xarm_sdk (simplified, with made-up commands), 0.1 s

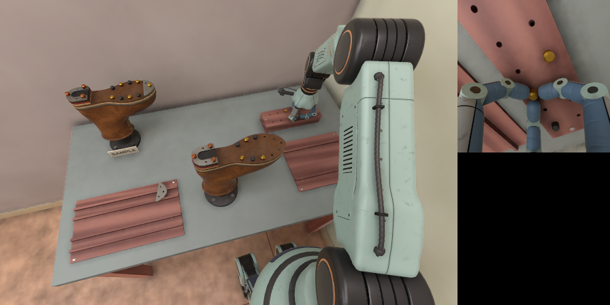R 536 -223 36, 0 0 -100, 50 -87 0, 14, tips 0 -15 132, 13 8 132, -13 8 133. Base. Head -14 60. Camera 38 194 747, 49 -12 -86, -24 -97 0
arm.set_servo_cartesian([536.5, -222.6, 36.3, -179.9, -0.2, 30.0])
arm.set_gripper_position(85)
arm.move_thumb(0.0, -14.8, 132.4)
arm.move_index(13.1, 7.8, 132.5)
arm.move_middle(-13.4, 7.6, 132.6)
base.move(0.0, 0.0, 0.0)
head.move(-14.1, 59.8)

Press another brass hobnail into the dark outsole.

arm.set_servo_cartesian([536.4, -222.7, 36.4, -179.8, -0.2, 30.0])
arm.set_gripper_position(27)
arm.move_thumb(0.0, -12.0, 132.4)
arm.move_index(8.8, 5.1, 132.5)
arm.move_middle(-9.6, 5.9, 132.7)
base.move(-0.1, 0.0, 0.0)
